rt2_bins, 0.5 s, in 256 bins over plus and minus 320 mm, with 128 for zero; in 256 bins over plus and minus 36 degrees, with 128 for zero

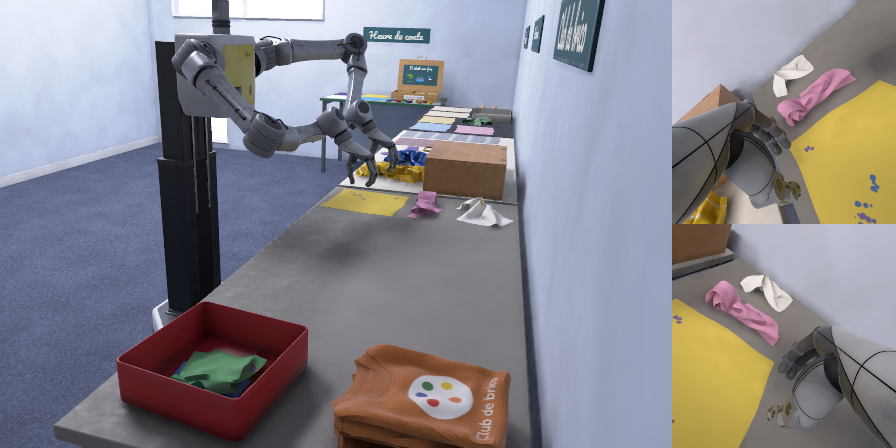R 601 -14 113, 1 0 -100, 100 -4 1, 45, tips 14 20 134, 24 82 135, 7 81 136, -12 83 131. L 611 226 113, 1 -1 -100, -100 4 -1, 46, tips 14 -20 134, 25 -82 135, 7 -82 136, -12 -83 132. Base. Camera 1127 -1769 586, -31 89 -33, 94 34 3

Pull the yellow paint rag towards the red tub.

0 122 131 108 128 129 131 143 128 128 128 128 128 128 128 128 128 128 128 128 120 130 108 129 127 133 142 128 128 128 128 128 128 128 128 128 128 128 128 128 128 128
